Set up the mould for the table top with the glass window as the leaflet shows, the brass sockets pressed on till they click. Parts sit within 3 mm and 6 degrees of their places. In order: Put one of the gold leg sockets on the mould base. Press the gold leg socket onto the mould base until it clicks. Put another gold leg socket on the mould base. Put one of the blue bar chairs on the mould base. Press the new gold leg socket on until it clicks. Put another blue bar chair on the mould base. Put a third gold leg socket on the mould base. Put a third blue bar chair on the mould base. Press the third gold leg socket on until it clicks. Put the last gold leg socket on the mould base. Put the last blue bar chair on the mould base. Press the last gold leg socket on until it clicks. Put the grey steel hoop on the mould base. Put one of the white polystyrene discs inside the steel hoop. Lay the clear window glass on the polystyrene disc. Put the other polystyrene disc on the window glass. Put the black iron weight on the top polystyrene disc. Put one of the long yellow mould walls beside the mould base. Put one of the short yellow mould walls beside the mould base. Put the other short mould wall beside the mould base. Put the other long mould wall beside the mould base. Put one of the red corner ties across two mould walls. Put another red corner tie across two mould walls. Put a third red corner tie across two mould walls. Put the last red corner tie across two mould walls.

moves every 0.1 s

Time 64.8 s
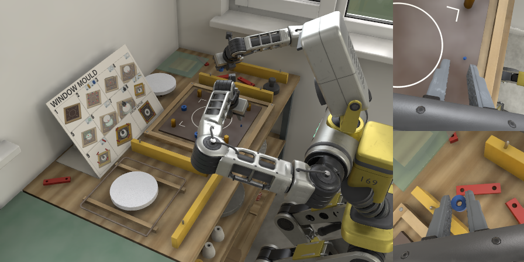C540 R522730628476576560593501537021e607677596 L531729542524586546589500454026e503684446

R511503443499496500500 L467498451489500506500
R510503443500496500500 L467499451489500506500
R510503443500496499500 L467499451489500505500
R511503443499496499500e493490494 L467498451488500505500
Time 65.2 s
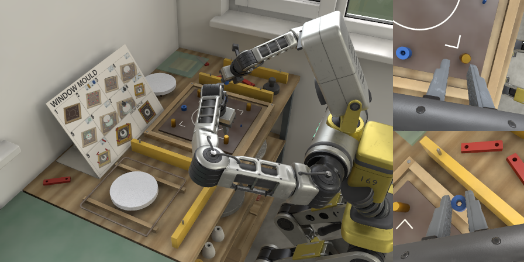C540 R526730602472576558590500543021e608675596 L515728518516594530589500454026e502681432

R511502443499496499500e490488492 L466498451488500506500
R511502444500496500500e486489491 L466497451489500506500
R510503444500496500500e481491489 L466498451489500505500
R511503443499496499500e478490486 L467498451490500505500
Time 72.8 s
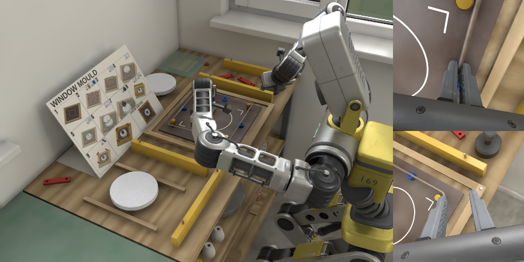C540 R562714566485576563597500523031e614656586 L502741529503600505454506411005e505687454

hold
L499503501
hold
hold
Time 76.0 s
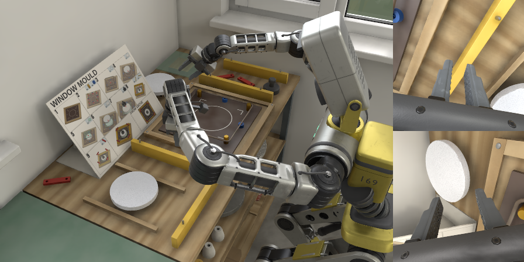C540 R482724608431570521569571490048e593684593 L481725504501600505479505402018e502681434

R465515516492500507500
R477514511495500505500
R489508504
hold
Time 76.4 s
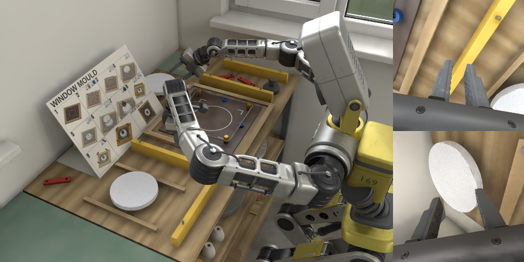C540 R474728612427567517565574486048e584691589 L481725504501600505479505402018e502681434

hold
hold
R496509501
R493518501499500500500
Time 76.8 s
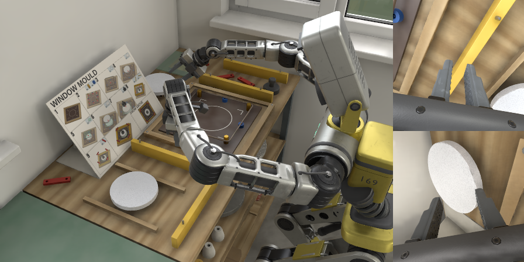C540 R473731612427567517565574486048e584692588 L481725504501600505479505402018e502681434

R492524501
R492521501
R491517501
R490512502
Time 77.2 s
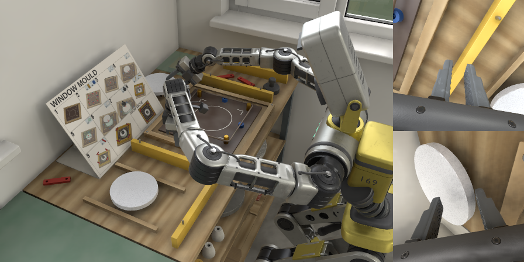C540 R469739613427567516565574485048e579697585 L481725504501600505479505402018e502681434

R490509503
R490508502
R494506501
R498501500
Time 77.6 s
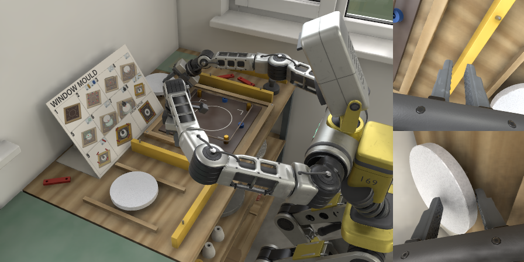C540 R466742614427567516565574485048e574701580 L481725504501600505479505402018e502681434

R500491501500501503500
R499484501501501505500
R498480501502500507500
R497481500502499507500
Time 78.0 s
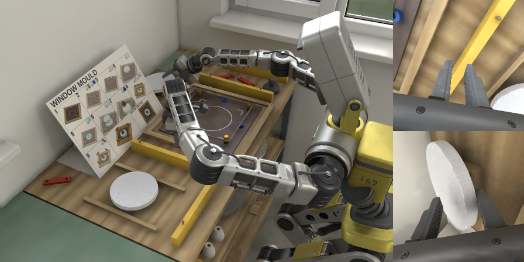C540 R465735614423561518559579486048e576699583 L481725504501600505479505402018e502681434

R499488500501500505500
hold
hold
hold
R500500500499500500497
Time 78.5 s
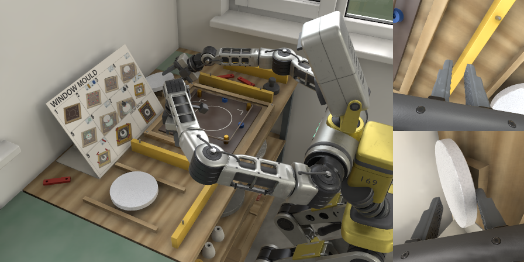C540 R465733614421558518557581487048e578698585 L481725504501600505479505402018e502681434

hold
hold
R500500500501500500497
hold
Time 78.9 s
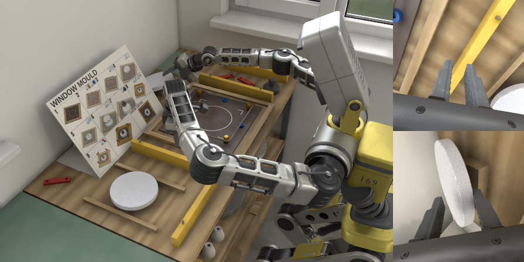C540 R465733614421558518557581487042e578698585 L481725504501600505479505402018e502681434

R500500500500500500497
hold
R500500500500500500497
hold
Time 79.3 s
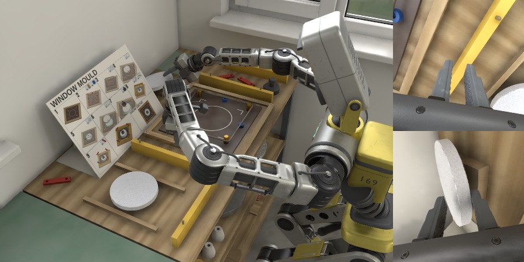C540 R465733614421558518557581487036e578698585 L481725504501600505479505402018e502681434

R500500500500500500497
hold
R500500500500500500497
hold
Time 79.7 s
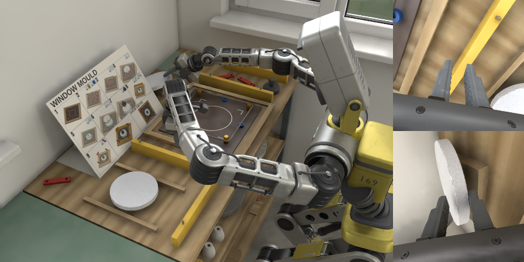C540 R465733614421558518557581487030e578698585 L481725504501600505479505402018e502681434

R500500500500500500497
hold
R500500500500500500497
hold
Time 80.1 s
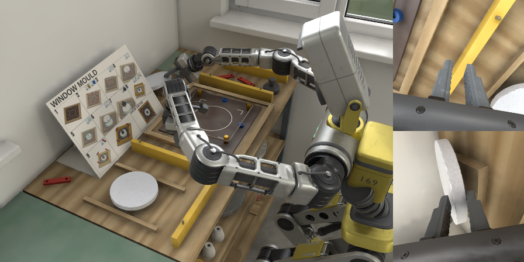C540 R465733614421558518557581487024e578698585 L481725504501600505479505402018e502681434

R500500500500500500497
hold
R500500500500500500497
hold
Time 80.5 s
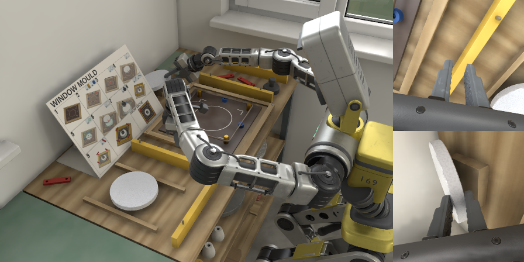C540 R465733614421558518557581487019e578698585 L481725504501600505479505402018e502681434

R500500500500500500497
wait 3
R500500500500500499497
hold
hold
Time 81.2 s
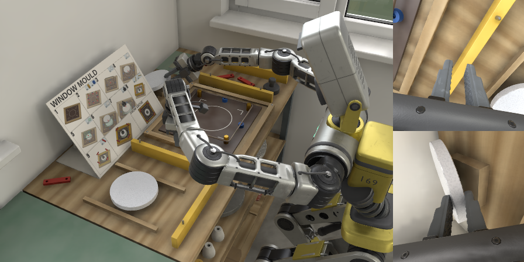C540 R465733614421559518557581487019e578698584 L481725504501600505479505402018e502681434

hold
R503486499
R507471498500499500500
R514461495500497501500
